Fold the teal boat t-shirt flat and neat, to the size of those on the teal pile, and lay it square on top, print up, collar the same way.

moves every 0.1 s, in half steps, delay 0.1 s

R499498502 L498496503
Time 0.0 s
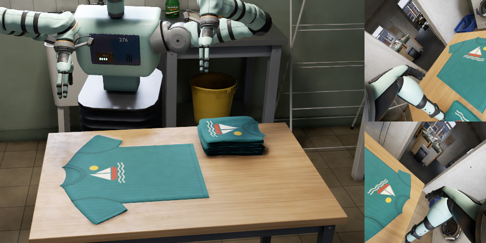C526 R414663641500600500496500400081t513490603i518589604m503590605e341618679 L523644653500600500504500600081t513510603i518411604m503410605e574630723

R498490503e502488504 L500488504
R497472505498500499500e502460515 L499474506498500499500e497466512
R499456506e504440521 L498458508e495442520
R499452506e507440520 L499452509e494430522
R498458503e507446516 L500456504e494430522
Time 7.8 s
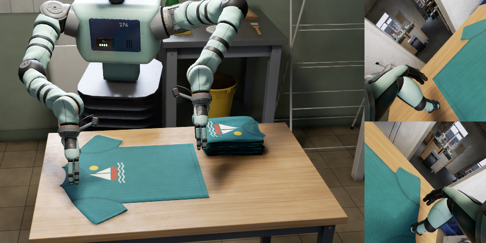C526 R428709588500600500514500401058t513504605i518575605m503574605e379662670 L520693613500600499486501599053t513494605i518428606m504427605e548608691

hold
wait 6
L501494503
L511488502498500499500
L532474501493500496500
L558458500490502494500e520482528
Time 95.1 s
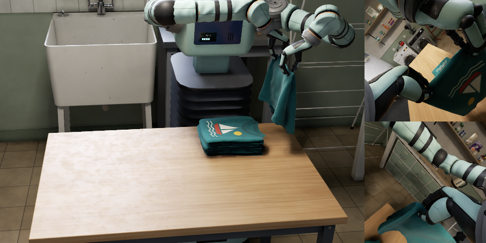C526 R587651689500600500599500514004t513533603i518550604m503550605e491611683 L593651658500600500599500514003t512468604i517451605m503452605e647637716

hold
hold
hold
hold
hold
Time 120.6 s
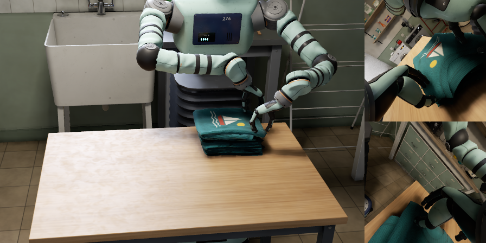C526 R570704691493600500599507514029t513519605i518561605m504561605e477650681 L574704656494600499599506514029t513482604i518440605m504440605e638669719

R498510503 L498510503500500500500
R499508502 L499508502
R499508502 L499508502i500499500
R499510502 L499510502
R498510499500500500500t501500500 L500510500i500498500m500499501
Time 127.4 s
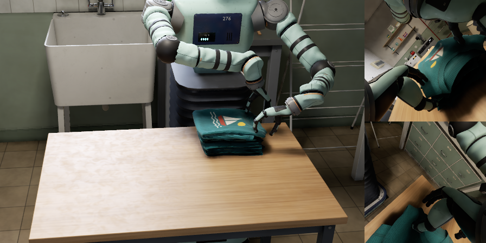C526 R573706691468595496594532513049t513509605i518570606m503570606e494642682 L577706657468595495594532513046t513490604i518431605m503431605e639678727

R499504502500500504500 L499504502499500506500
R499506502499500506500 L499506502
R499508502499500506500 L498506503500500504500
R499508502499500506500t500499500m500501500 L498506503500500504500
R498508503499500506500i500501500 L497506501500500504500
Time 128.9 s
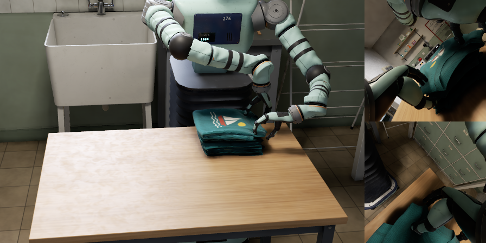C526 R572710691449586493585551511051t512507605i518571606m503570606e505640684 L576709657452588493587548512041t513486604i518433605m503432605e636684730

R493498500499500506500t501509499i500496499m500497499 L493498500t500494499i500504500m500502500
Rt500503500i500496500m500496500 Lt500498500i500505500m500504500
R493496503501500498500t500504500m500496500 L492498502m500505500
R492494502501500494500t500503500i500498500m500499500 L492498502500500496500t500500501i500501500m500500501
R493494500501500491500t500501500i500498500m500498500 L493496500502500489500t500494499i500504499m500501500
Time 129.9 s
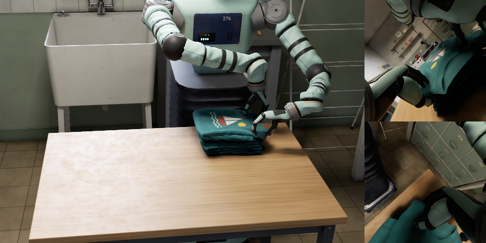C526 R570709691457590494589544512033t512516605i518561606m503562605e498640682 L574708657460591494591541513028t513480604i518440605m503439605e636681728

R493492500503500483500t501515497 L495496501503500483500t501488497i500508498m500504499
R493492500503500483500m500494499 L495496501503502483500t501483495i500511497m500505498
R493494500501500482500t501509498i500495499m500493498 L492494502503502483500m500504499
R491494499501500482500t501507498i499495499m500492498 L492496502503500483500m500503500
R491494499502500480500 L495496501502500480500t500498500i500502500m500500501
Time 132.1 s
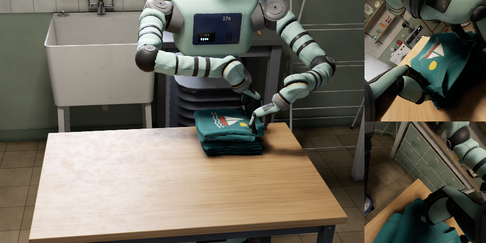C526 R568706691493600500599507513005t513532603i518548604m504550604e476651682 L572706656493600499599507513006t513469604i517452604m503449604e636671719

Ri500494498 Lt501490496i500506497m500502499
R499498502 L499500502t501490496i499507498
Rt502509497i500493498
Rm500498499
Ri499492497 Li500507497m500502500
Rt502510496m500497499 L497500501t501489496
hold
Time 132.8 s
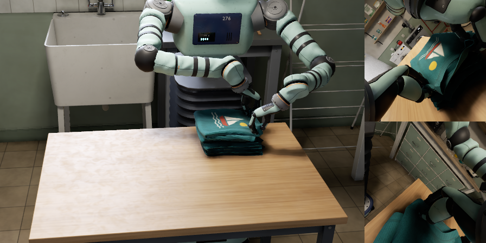C526 R567706691493600500599507513000t513535602i517547604m503547603e476651682 L572706656493600499599507513000t513465603i517453604m503451603e636671719

L499500502
Li499508497
hold
hold
hold
R497498501
R495500501
hold
R497498501
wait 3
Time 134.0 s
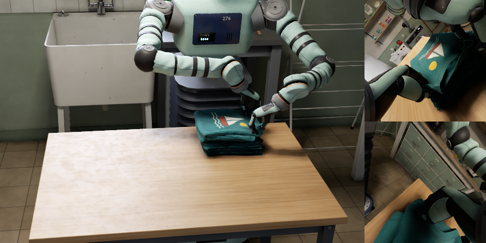C526 R567706690493600500599507513000t512536602i517547604m503547604e475651682 L572706656493600499599507513000t513465603i517453604m503452603e636671719

R497488501499500497500 L497490501500500496500
R497480501499500495500 L497480501501500494500
R495476501500500493500 L496476502501500494500m500502500
R495474501501500494500 L495474501500500493500
R495474504501500494500 L495474501
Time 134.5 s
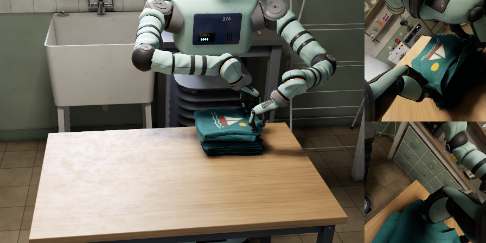C526 R567703690497600499599503513000t512535602i517547604m503546603e473650682 L572703656497600500599503513000t513464603i517453604m503452604e636668718

R496474502 L495472501500500496500t501489496i500509497
R495474501501500498500 L493472503
R495474501501500498500 L493472500501500498500
R495474501 L493474500t501488495m500502499
R493472500 L493472500i499510496
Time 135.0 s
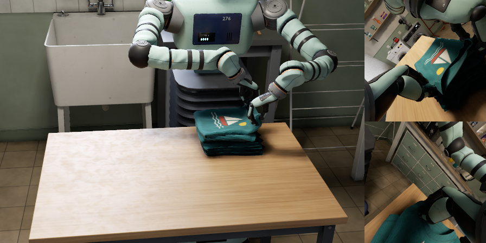C526 R566696690500600500599500513000t512536602i517547604m503546603e471647681 L570696656500600500599500513000t513464603i518453605m503452604e636663715

R490472501 L490472501
R488472500 L488472500
R487472499 L487470499
R487472499 L487470499
R485472498 L485470498
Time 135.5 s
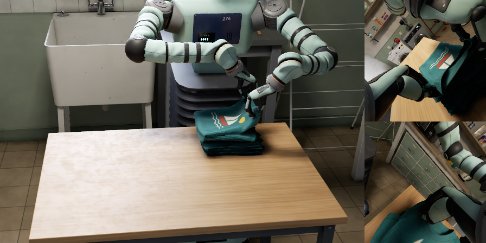C526 R563689690500600500599500513000t512536602i517547604m503546603e468642681 L568689656500600500599500513000t513464603i517452605m503453604e635659712

R483470497 L483472497
R480470498 L480470498
R480470498 L479470499
R480470498 L479470497
R477470496 L479470497
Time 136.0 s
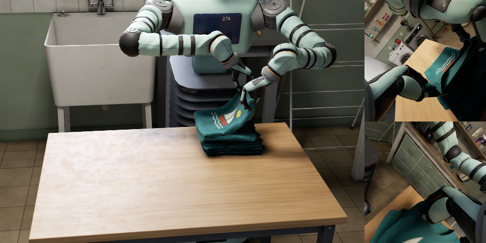C526 R558681688500600500599500513000t512536602i517547604m503546603e463637681 L563681654500600500599500513000t513464603i517452605m503453604e632654709

R477468496 L477468496
R479470497 L479470497
R487482499 L487480499
hold
R499496502 L501496503
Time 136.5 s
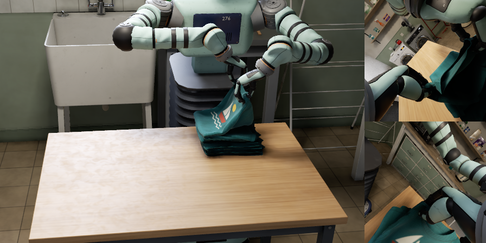C526 R553675687500600500599500513000t512536602i517547604m503546603e458632683 L558675653500600500599500513000t513464603i517452605m503453604e628650706

hold
R501498503
hold
hold
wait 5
B500497500
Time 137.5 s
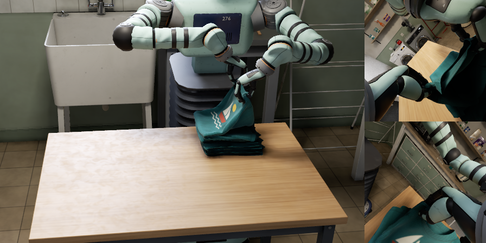C526 R553675687500600500599500513000t512536602i517547604m503546603e458632683 L558675653500600500599500513000t513464603i517452605m503453604e628650706

B500489500
B500479500
B500470500
B500462500
B500454500
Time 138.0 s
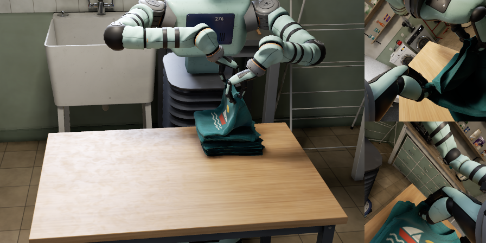C526 R543675686499600500599500513000t512536602i517547604m503546603e449632681 L548675652500600500599500513000t513464603i517452605m503453604e620650704

B500448500
B499443500
B499438500
B500435500
B500433499
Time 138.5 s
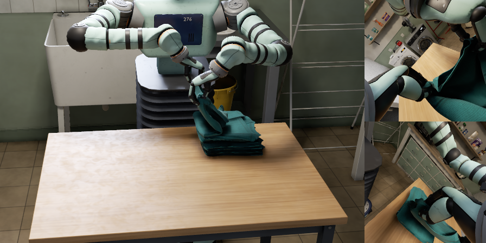C526 R512675682500600500599500513000t512536602i517547604m503546603e420632677 L517675648500600500599500513000t513464603i517452605m503453604e590650701

B500432499
B500433500
B500436500
B500439500
B500444500
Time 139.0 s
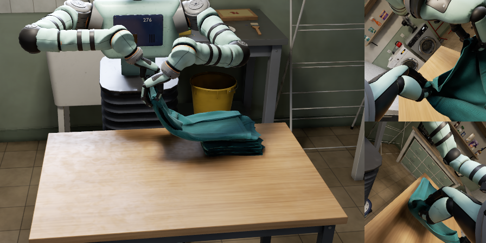C526 R475675676500600500599500513000t512536602i517547604m503546603e383632672 L479675642500600500599500513000t513464603i517452605m503453604e554650695

B499450500
B499457499
B500465499
B500473500
B500482500
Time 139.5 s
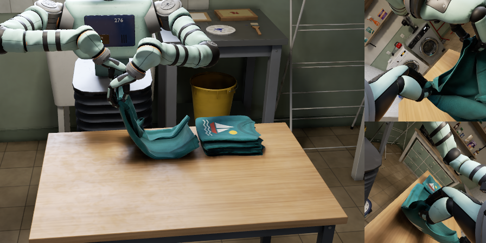C526 R450675673500600500599500513000t512536602i517547604m503546603e357632669 L455675639500600500599499513000t513464603i517452605m503453604e528650692

B500492500
hold
hold
hold
hold
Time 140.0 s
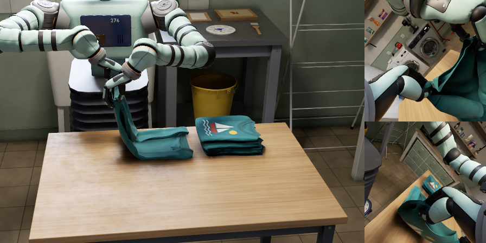C526 R448675673500600500599500513000t512536602i517547604m503546603e352632668 L453675639500600500599500513000t513464603i517452605m503453604e523650691

hold
hold
hold
hold
hold
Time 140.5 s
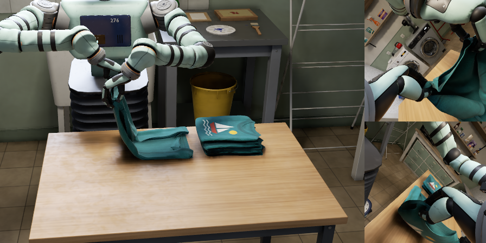C526 R447675673500600500599500513000t512536602i517547604m503546603e352632669 L452675639500600500599500513000t513464603i517452605m503453604e523650691

hold
hold
hold
R493508500 L493508500
R487518499499500497500 L487518499499500497500
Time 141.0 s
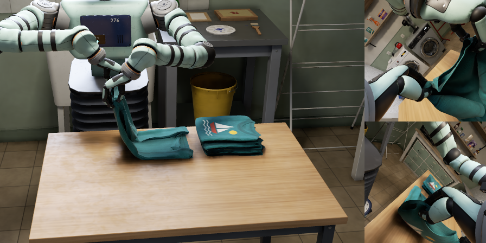C526 R447675673500600500599500513000t512536602i517547604m503546603e352632668 L452675639500600500599500513000t513464603i517452605m503453604e523650691

R485520498500500496500 L485520498500500496500
R485520498500500496500 L483520497500500496500
R483520497 L483520497
R483522497499500497500 L483522497499500497500
R484522500500498496500 L483522497500500496500
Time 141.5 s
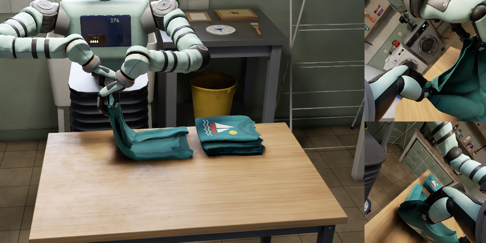C526 R443682671503600500599497513000t512536602i517547604m503546603e347637670 L448682637503600501599497513000t513464603i517452605m503453604e519652690

R482522499 L482522499500500496500
R481522496499500497500 L482522499
R483522497500500496500 L482522499499500497500
R482524499500500496500 L480522498499500495500
R480524498500500496500 L479524497
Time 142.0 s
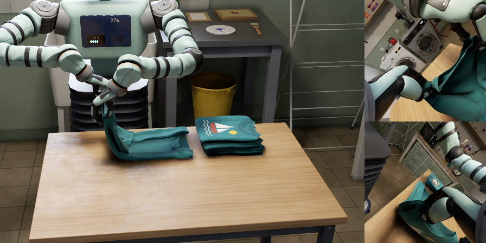C526 R438689670507600501599493514000t512536602i517547604m503546603e341644673 L443689636507600501599493513000t513464603i517452605m503453604e513655688

R479526497500500496500 L479526497500500496500
R479526497 L479526497500500496500
R476528497500500496500 L479526497499500495500
R476528497 L478526498499500495500
R476528497500500496500 L476526497500500496500
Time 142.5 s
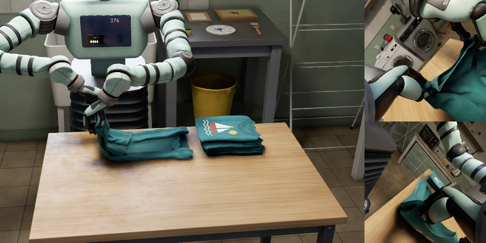C526 R432697669511599501598488514000t512536602i517547604m503546603e335650678 L437697634512599502598488513000t513464603i517453605m503453604e506657687

R479526497500502496500 L478526498500500496500
R479526497500500496500 L478526498
R479524497500500496500 L479524497499500497500
R480522498 L480520498500500496500
R480520498499500497500 L482518499500498496500
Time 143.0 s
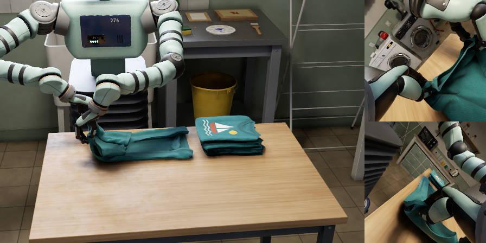C526 R426705667516599502598484513000t512536602i517547604m503546603e329655683 L430705633516599502598484513000t513464603i517453605m503453604e497659686

R482518499500500496500 L482518499498500496500
R482516499500500496500 L482516499498500496500
R482514499 L482514499500500496500
R482514499501500498500 L484514500
R485514498500500496500 L484514500499500497500
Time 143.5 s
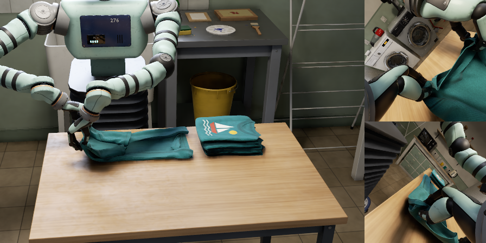C526 R420711666519598502597481513000t512536602i517547604m503546603e325658688 L425711632520598503597480513000t513464603i517453605m503453604e488660686

R487514499 L484512500499500497500
R486514501499500497500 L487512499499500497500
R485512498 L487512499499500497500
R485512498501500498500 L486510501499500497500
R487510499502500497500 L486508501499500497500
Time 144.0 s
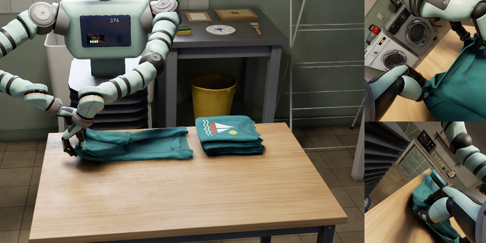C526 R416715665522598503597478513000t512536602i517547604m503546603e322661692 L420716631522597503597477512000t513464603i517453605m503453604e479659687

R486510501 L486508501499500497500
R486508501499500497500 L486508501499500497500
R488508500499500497500 L487506502499500497500
R489506498 L489504503499500497500
R493502500
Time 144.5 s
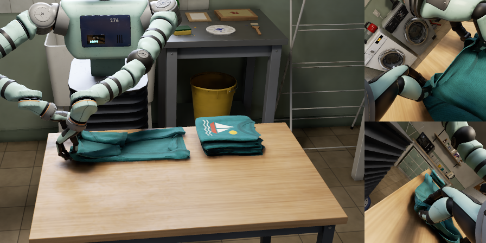C526 R412719664525597503596475513000t512536602i517547604m503546603e320664695 L416719630525597504596475512000t513464603i517453605m503453604e469657688

hold
R502496504500500500500
hold
hold
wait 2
R503496502 L503496507
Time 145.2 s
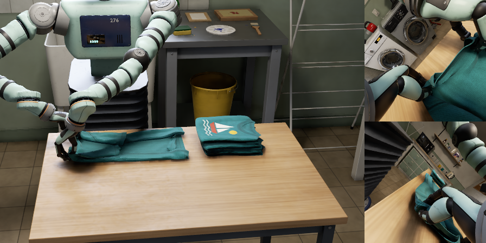C526 R411719664525597503596475513000t512536602i517547604m503546603e319664696 L415719630525597503596474512000t513464603i517453605m503453604e466656689

hold
hold
hold
R501496503499500502500t502507498i500493498m500499500 L502494504500500504500t501490496i500509497e512496495
R499496502499500506500t502506498i500494498 L502494504499500509500t501497499i501504499m501499501e525498494
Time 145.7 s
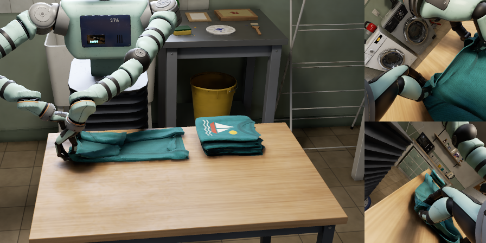C526 R411719664525597503596475513000t512536602i517547604m503546603e320664696 L415719630525597503596475512000t513464603i517453605m503453604e466656689

R499494502498500508500t501503500i500496499m500501501 L502494504498500511500t500506501i501498500m500496501
R501494503498500508500t501497501i500501500m500503501 L501492505497500512500t500508501i501496500m500496501
R499494502499500509500t500489501i501507500m500508501 L501494505497500512500t499513501i500492500m500493501
R499494502500500507500t500492502i501504501m500504501 L502494504498500511500t500506501i500496501m500498501
R497494501499500506500t500489501i500509500m500507500 L501494505500500512500t500508500i500493500m500494500
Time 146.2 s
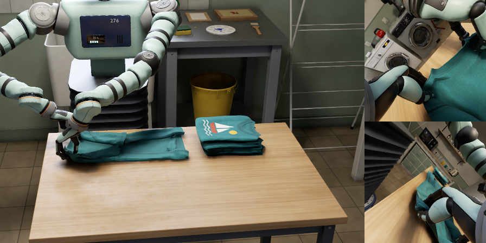C526 R410718664518598502597482513007t513530604i518550605m503551605e320661694 L415718630515599501598485513013t513473604i518448605m503447605e475658687

R497494501499500509500t500496500i500503500m500502500 L501492503499498513500t500502500i500498500m500498500
R498494503498500511500t500492500i500508500m500508500 L500492504499500513500t500507500i500493500m500493500
R496494502498500511500t500498500i500502500m500502500 L500496504499500513500t500502500i500498500m500498500
R495494501498500511500t500493500i500506500m500507500 L501496503498500515500t500507500i500493500m500493500
R496494502498500511500t500498500i500502500m500502500 L498494503497500517500t500502500i500499500m500498500
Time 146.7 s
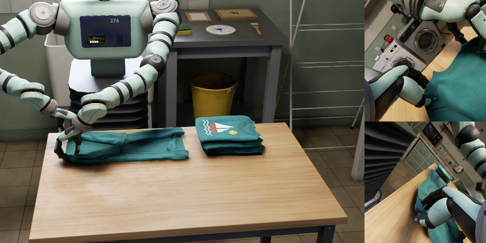C526 R409718664509600501599491513024t512521604i518558605m503558605e320658692 L414718630503600501599497513026t512480604i518441605m503442605e480661687

R497494501498500511500t500493500i500507500m500507500 L501494503498500515500t500507500i500493500m500493500
R497494501498500511500t500498500i500502500m500502500 L501492503499500513500t500502500i500498500m500498500
R497492501499500509500t500493500i500507500m500507500 L500492504498500511500t500507500i500493500m500493500
R498490503t500492500i500507500m500507500 L501490503498500508500t500507500i500494500m500494500
R501480503499502502500 L502480504498498503500
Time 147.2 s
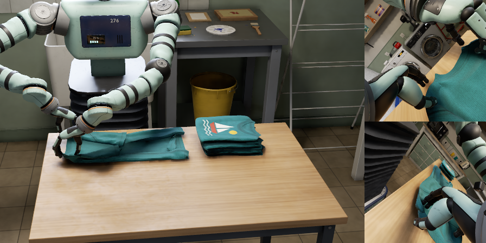C526 R407717664500600500599500513037t512515604i518564605m503565605e321655690 L413717630491600499599509513039t512486604i518435605m503434605e484665688

R503468502 L506468506500496500500
R503456502500504500500 L509456505500494500500
R504448500500508500500 L513448505501492498500
R506450501500510500500 L514450508501492498500
R506456501500510500500 L514456508501492498500
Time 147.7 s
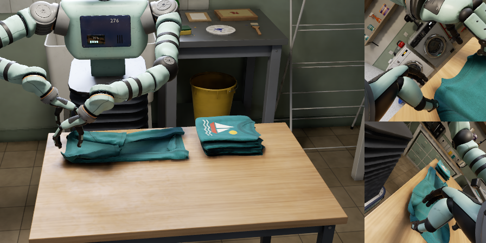C526 R408706663500600500600500508048t512509604i518569605m503570605e320649689 L415706630491600498598509519048t512491604i518431605m503431605e491662687

R506468501500510500500 L515466509501490498500
R505474499500512500500 L518474509501488498500
R506478501500512500500e502482497 L521478508501488498500
R506478501500512500500 L524478510501488498500
R508478502500514500500 L528478512500486500500
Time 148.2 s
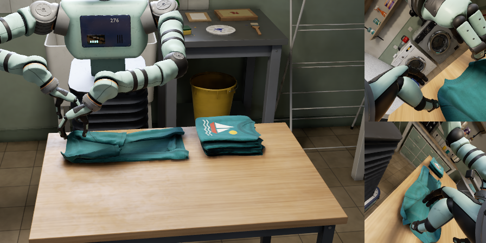C526 R409699663500600500600500497048t512509604i518569605m503570605e319643689 L420699632493600498595507529048t512491604i518431605m503431605e499658686

R508480502500514500500 L530480513500486500500
R507480500500516500500 L534480513501484498500
R507482500500518500500 L537480513501484498500
R507482500500518500500 L540482515503482499500
R509482501500518500500 L542482516503482499500
